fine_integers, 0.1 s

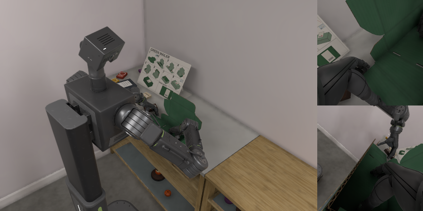R 441 -80 13, 1 4 -100, 13 99 4, 81, tips 12 -11 103, 17 88 105, 3 90 106, -11 90 102, -23 87 86. L 483 164 22, -14 -18 -97, -97 24 10, 81, tips 13 10 103, 18 -89 104, 3 -89 105, -11 -90 102, -23 -87 86. Base. Camera -383 -779 1053, 57 57 -59, 71 -70 0
44130,-8025,1285,2092,31281,588,8060,1150,-1053,10313,1727,8802,10458,304,9001,10557,-1052,8994,10193,-2348,8726,8608,48335,16438,2227,18094,-22879,754,8060,1252,1043,10326,1770,-8919,10381,347,-8893,10518,-1078,-9019,10240,-2328,-8657,8648,0,0,0

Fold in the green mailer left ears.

44098,-8020,499,2096,31346,220,8060,1273,-929,10397,1724,8860,10458,283,8973,10587,-1057,8998,10189,-2367,8857,8592,49197,16231,4207,17814,-22328,979,8060,1237,1049,10323,1746,-8861,10401,347,-8893,10618,-1082,-9009,10245,-2356,-8687,8591,-4,1,-1
